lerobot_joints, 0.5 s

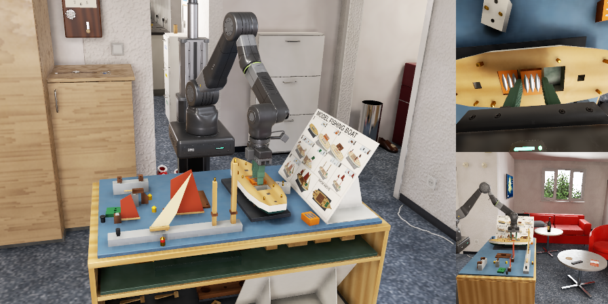R joints -15 52 75 0 53 -80, 623 82 105, 0 1 -100, 100 7 0, 35. Torso joints 480. Base. Camera 1912 -375 713, -90 24 -35, 25 97 3
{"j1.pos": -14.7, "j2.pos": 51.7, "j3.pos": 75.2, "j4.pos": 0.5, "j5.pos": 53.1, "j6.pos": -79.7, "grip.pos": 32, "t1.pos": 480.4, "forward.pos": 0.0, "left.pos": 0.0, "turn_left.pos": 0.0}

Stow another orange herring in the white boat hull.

{"j1.pos": -14.8, "j2.pos": 51.8, "j3.pos": 75.7, "j4.pos": 0.3, "j5.pos": 52.1, "j6.pos": -79.5, "grip.pos": 42, "t1.pos": 480.4, "forward.pos": 0.0, "left.pos": 0.1, "turn_left.pos": 0.0}
